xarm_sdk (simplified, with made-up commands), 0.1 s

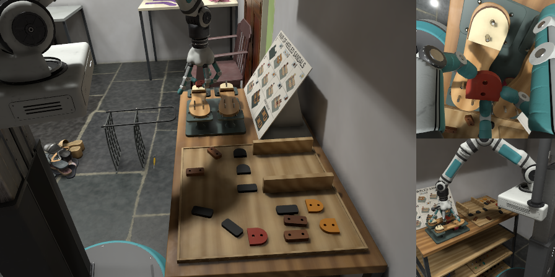R 520 333 933, 0 0 -100, 68 -74 0, 43, tips 0 -31 132, 98 -32 141, 17 23 133, -17 23 133, -98 -31 142. Base. Camera 297 -762 1442, 17 81 -56, 97 -24 -4
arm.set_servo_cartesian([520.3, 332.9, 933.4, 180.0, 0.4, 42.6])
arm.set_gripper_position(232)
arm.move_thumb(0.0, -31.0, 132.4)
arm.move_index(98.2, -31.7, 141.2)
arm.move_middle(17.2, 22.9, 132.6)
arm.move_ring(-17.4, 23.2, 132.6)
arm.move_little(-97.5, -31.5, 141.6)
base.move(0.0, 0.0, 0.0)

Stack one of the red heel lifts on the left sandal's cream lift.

arm.set_servo_cartesian([519.0, 381.7, 929.0, 179.8, 0.0, 35.6])
arm.set_gripper_position(154)
arm.move_thumb(0.0, -28.5, 131.1)
arm.move_index(102.7, -33.6, 138.1)
arm.move_middle(15.4, 20.3, 131.3)
arm.move_ring(-15.6, 20.5, 131.4)
arm.move_little(-102.1, -32.9, 138.1)
base.move(0.1, 0.0, 0.0)
